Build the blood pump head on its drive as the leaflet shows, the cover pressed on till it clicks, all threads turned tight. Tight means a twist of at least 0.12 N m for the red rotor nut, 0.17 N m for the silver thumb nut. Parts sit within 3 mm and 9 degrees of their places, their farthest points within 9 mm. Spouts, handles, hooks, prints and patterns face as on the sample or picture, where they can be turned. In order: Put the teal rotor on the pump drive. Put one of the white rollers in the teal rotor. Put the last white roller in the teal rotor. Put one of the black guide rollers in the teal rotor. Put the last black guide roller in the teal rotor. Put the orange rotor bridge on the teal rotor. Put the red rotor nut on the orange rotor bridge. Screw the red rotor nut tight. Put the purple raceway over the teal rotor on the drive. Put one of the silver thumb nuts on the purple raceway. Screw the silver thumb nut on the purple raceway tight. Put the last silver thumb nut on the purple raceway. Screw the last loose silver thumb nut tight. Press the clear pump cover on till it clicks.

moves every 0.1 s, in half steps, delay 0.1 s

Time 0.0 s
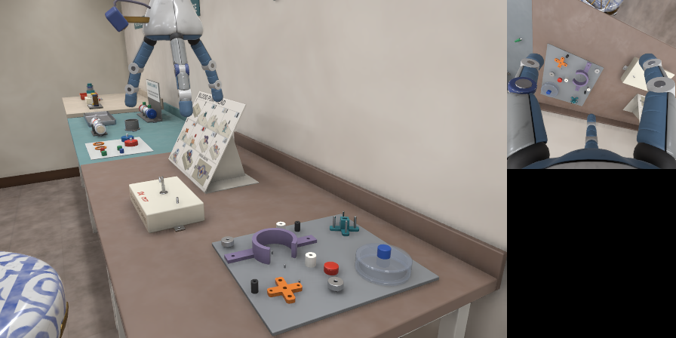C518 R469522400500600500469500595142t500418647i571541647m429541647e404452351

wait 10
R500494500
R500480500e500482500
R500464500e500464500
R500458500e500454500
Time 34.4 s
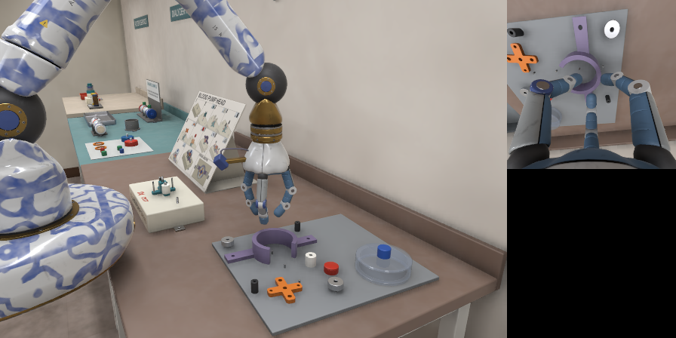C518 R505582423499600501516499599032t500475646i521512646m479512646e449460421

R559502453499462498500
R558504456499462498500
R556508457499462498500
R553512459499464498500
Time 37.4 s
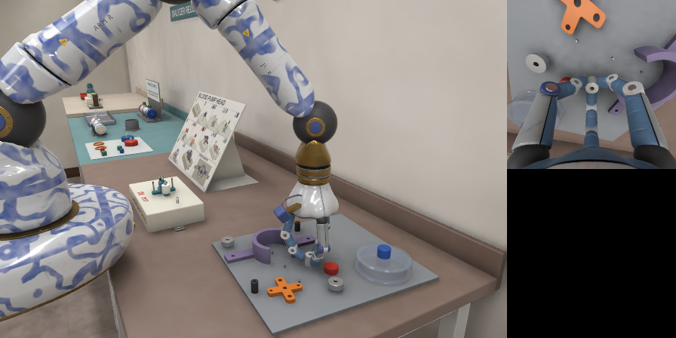C518 R524597409500600500469500595016t500485647i515509646m486508646e469475412

R496460505500498500500
R488440511500494500500
R468436526500488500500
R444448548501478502500
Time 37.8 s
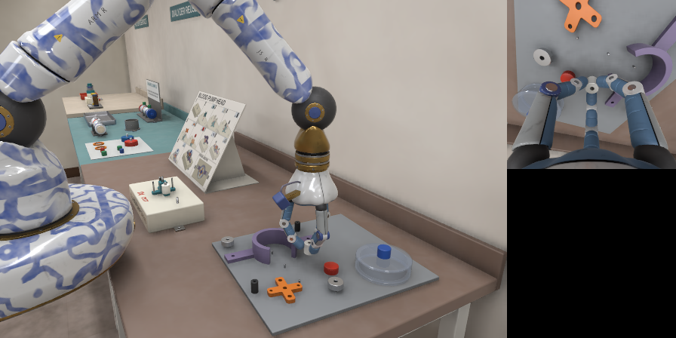C518 R523589410501600500467500594016t500485646i515508646m486508646e465470411

R424468562501470502500
R418480568500468500500e441462522
R418484568498468501500
R416484569499468503500
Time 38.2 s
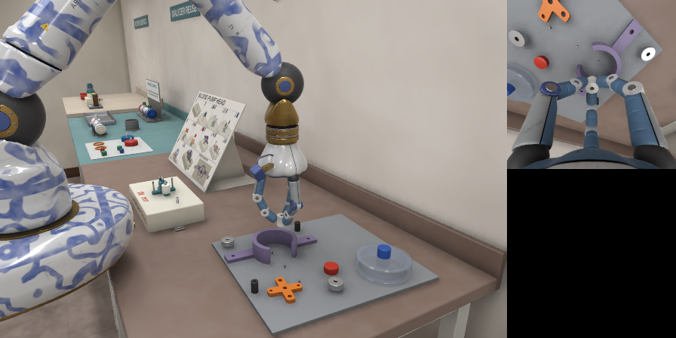C518 R509581421501600500450500586016t500485646i515508646m486508646e452460414

R417484571501468502500
R416486569501468502500
R415486570501468502500
R417484571501468502500
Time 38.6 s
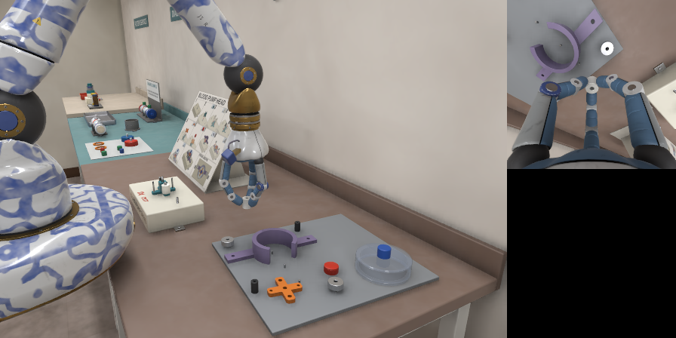C518 R492578436501600500431500572016t500485646i515508646m486508646e441454417

R418484568498470501500
R416484569498468501500
R416486569501468502500
R418486568501470502500
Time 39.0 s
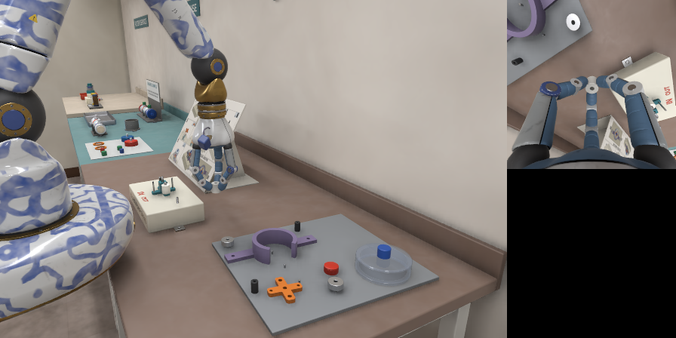C518 R474575451501600499416501554016t500485646i515508646m486508646e431450419

R417484571501468502500e462494513
R416484572501468502500
R416486569501468502500
R418486568501470502500
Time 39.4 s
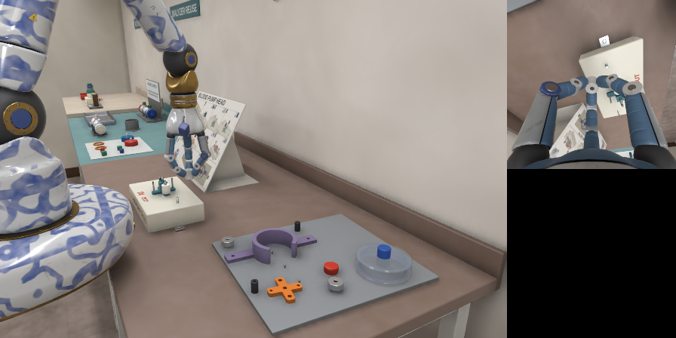C518 R457572466500600500406501534016t500485646i515508646m486508646e424449422

R420492567501470502500
R423502563501470502500
R442518549500474500500
R472534524500484500500
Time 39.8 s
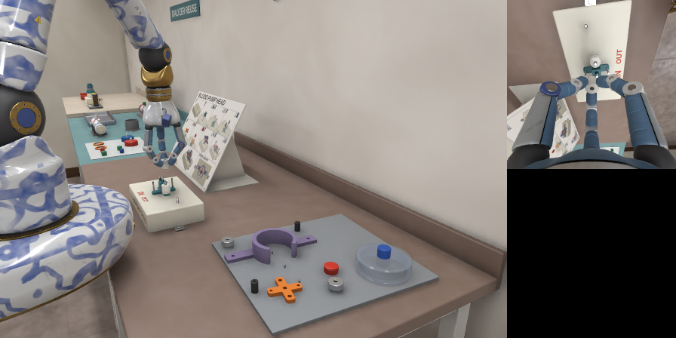C518 R440570480500600500401500512016t500485646i515508646m486508646e419450426

R492534506501492502500
R502518499
hold
hold
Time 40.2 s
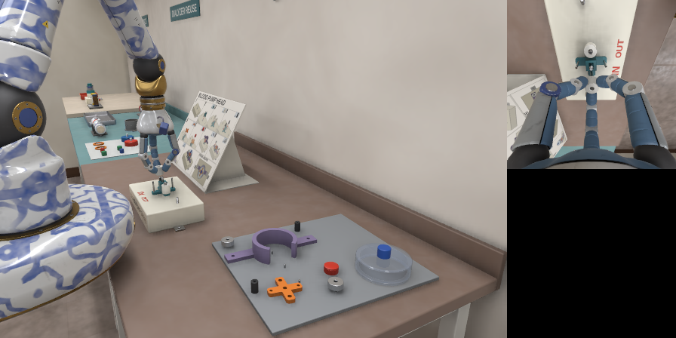C518 R436576483500600500400500504016t500485646i515508646m486508646e420453431

hold
R500502500
R500506500
R500506500
R500506500
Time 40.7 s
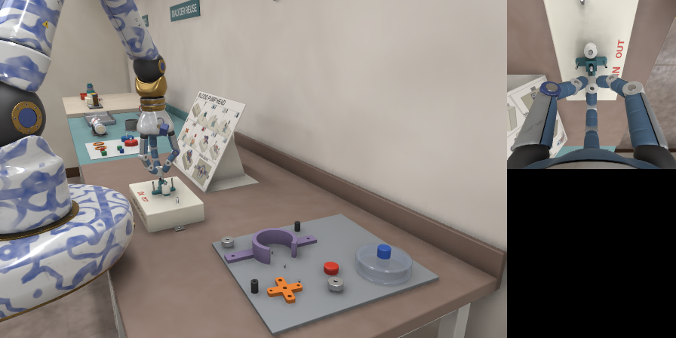C518 R436576483500600500400500504016t500485646i515508646m486508646e420453431

R499506503
R499506503
R499504503
R500504500
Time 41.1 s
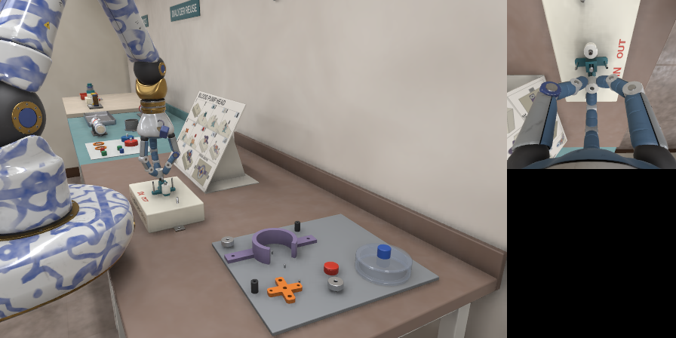C518 R436578483500600500400500504016t500485646i515508646m486508646e421453433

R502504499
R502504499
hold
hold
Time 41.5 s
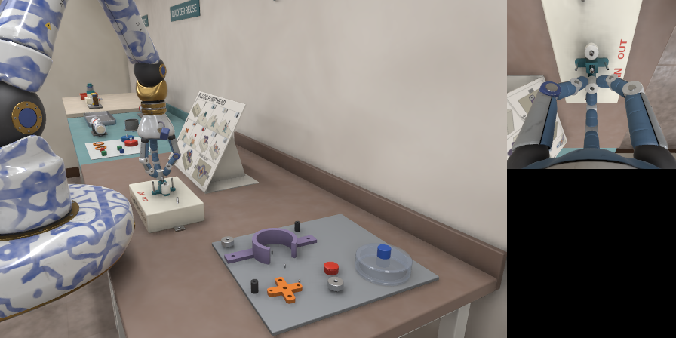C518 R436579483500600500400500504016t500485646i515508646m486508646e421454433

hold
R499512498
R500524500
R500528500
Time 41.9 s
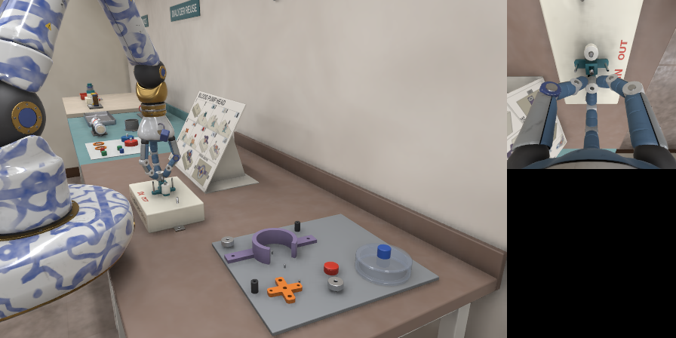C518 R436581483500600500400500504016t500485646i515508646m486508646e421454434

R500522500i494498498m506495497
R499514498
R500506500t500504498i496498498m504497497
Rt500501499i499499499m502499499
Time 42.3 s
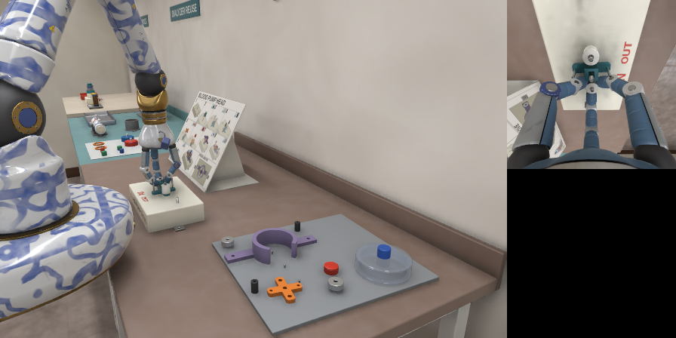C518 R436585483500600500400500504016t500485646i514509646m486508646e422456437

Rt500499500i501500500m500501500
Rt500498500i501500500m499501500
Rt500498500i502501500m498501500
Rt500498500m498501500
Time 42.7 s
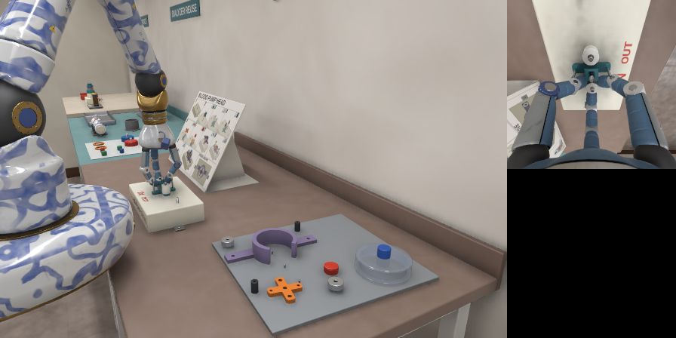C518 R436585483500600500400500504019t500484646i516510646m485509646e422456437

Ri502501500
hold
Ri501500500
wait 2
R500476500
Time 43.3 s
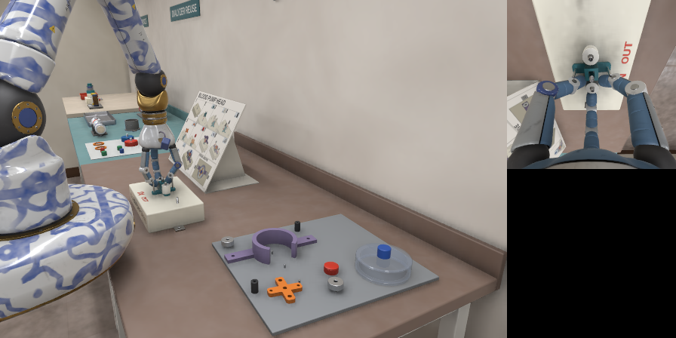C518 R436585483500600500400500504022t500482646i517510646m483510646e422456437

R505454497500502500500t500499500e482478471
R527452486502514499500t500498500e489478467
R550464478500526500500m499500500
R568480471500534500500
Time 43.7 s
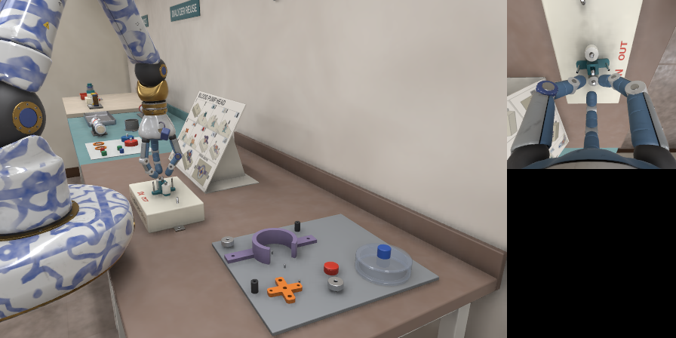C518 R438578482500600500400500508023t500481646i518510646m483510646e420453432

R574496468500538500500t500499500
R573504466500538500500
R574506465500538500500
R573508466499538498500
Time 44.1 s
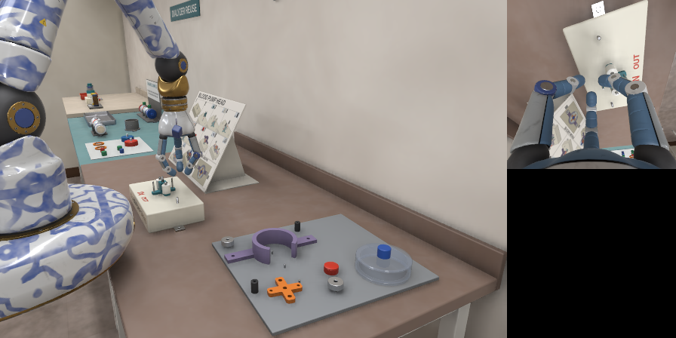C518 R453576476500600501406499534024t500480646i518510646m483510646e425452429

R574508465499538498500
R574506465500538500500
R574506465500538500500
R574506465499538498500
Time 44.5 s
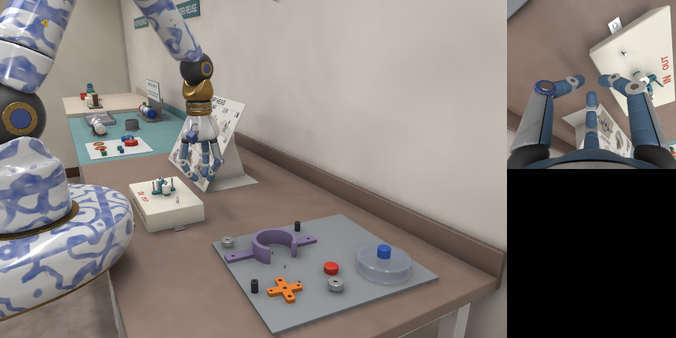C518 R468577469500600501418499558024t500480646i518510646m483510646e431454428

R574506465499538498500
R573506466500538500500
R574508465500538500500e531520507
R574508465499538498500
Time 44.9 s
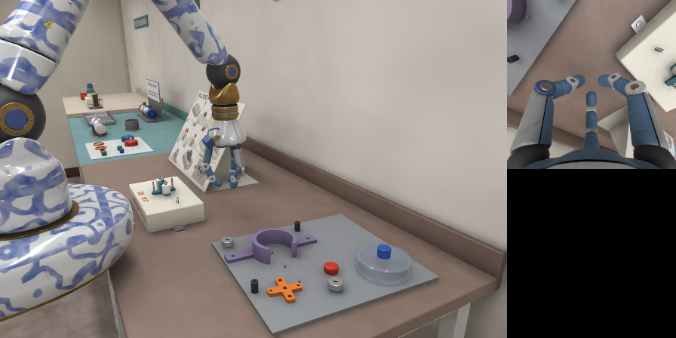C518 R484578461500600500438500578024t500480646i518510646m483510646e438457428

R575506467499538498500
R574506465500538500500
R574506465500538500500
R573506466499538498500
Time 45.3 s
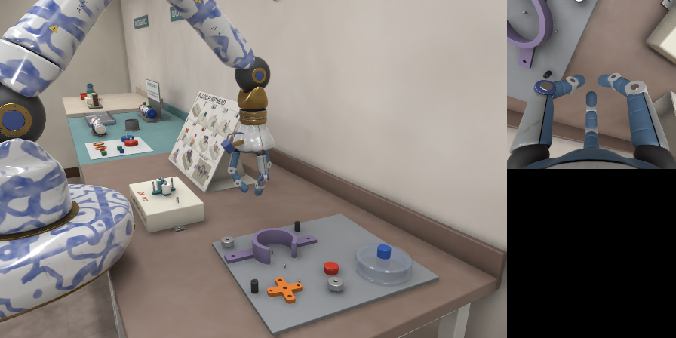C518 R499580454499600500462500592024t500480646i518510646m483510646e446462429

R572506469501538497500
R573512466501538497500
R569518468499536498500
R550528478500528500500
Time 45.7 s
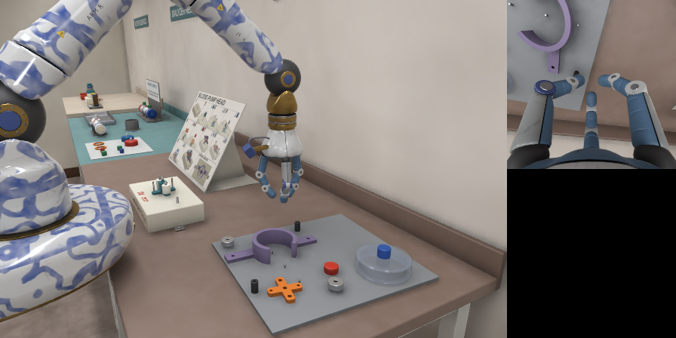C518 R515582447500600500489500599024t500480646i518510646m483510646e454468429

R526534489502520499500
R507524496501510497500
hold
hold
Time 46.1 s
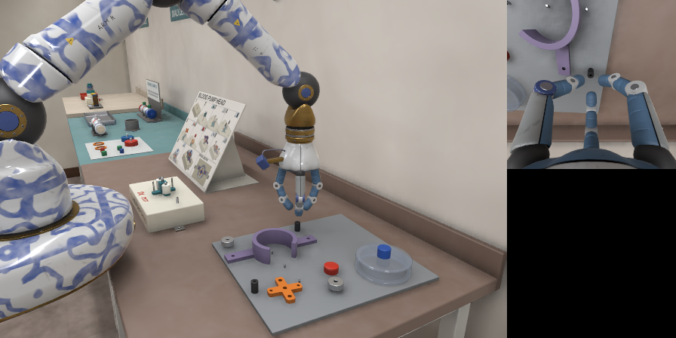C518 R522588444500600500504500600024t500480646i518510646m483510646e460474429

R499498498500500500500
R499502498
R499522498
R498540496
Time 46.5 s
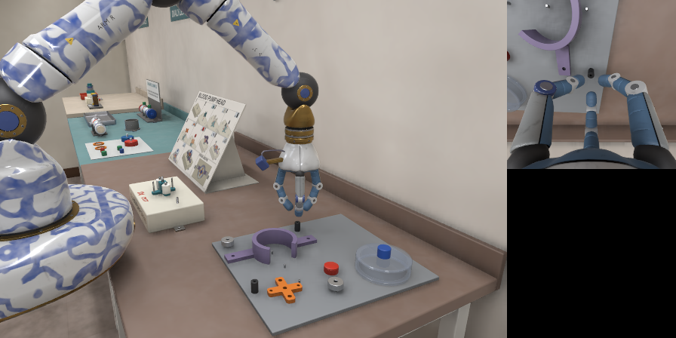C518 R522588444500600500504500600024t500480646i518510646m483510646e460474429

R501540497
R499530498e510518511
R500516500
hold
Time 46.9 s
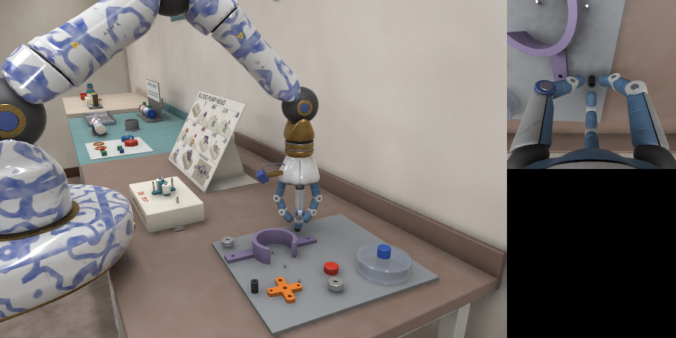C518 R522595443500600500505500600024t500480646i518510646m483510646e462478431

R500500500
hold
Rt500502500i499499500m502499500
Rt500504500i497498500m504498500
Rt500504500
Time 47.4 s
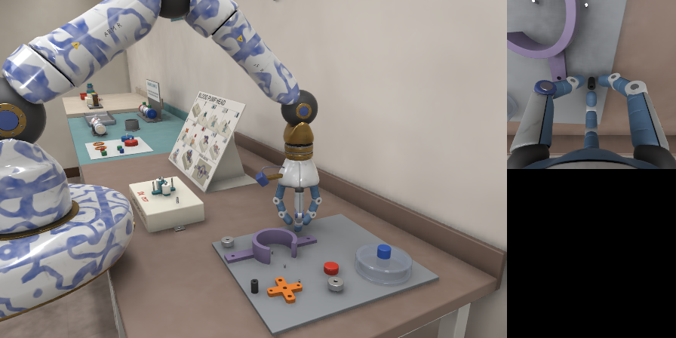C518 R522596443500600500504500600023t500480646i517510646m483510646e462478431

Rt500504500i497498500m504498500
Rt500504500i496498500m504498500
Rt500504500m504498500
Rt500504500i496498500m504498500
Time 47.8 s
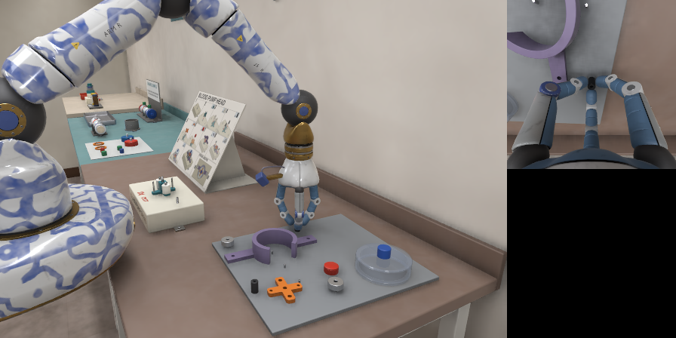C518 R522596443500600500504500600013t500486646i513508646m488507647e462478431

Rt500504500i496498500m504497500
Rt500501500i499500500m501499499
Rt500503498i496497497m505497497
R500498500t500505497i493496496m507496495
R498484501
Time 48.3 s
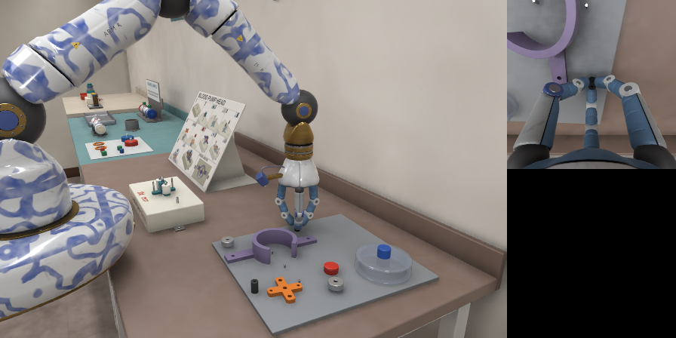C518 R522596443500600500504500600009t500488647i512507647m489506647e462478431

R491470505t500505498m507496497
R464464517m507497497
R433464531
R410468543
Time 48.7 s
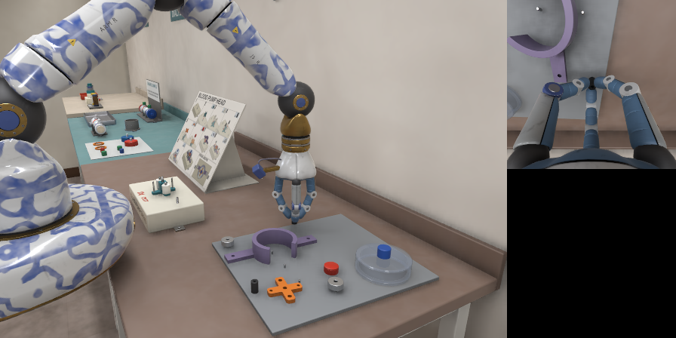C518 R518591445501600500504500600008t500488646i511507646m490505646e459474431

R401472548
R397474550
R396474551499500503500
R394474551
